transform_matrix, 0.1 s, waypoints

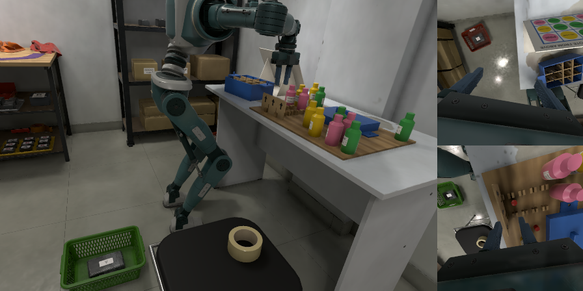R 325 -323 901, 1 0 -100, 99 12 1, 36. L 482 351 1108, 1 0 -100, -26 -97 0, 110. Base. Camera -321 -1284 1119, 33 84 -43, 94 -34 7
right matrix: -0.119 0.993 0.007 0.325 0.993 0.119 0.004 -0.323 0.003 0.007 -1.000 0.901; gripper: 0.036
left matrix: 0.967 -0.256 0.012 0.482 -0.256 -0.967 -0.004 0.351 0.013 0.001 -1.000 1.108; gripper: 0.110
base: 0.000 0.000 0.000

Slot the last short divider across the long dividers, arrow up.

right matrix: -0.118 0.993 0.006 0.317 0.993 0.118 0.003 -0.322 0.003 0.006 -1.000 0.888; gripper: 0.022
